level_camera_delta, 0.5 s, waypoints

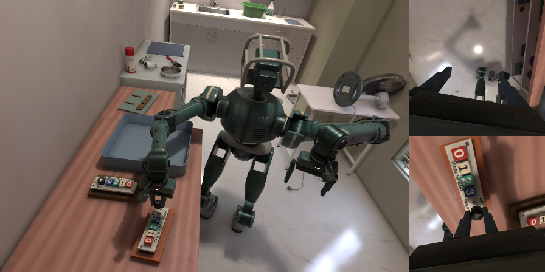R -82 725 507, 0 100 0, -99 0 17, 26. L 410 585 519, 0 100 0, -93 0 38, 110. Base. Camera 1630, 7 62 78, 99 -12 0

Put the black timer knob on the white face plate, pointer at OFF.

R505515490500500500490 L500500500 B500500500
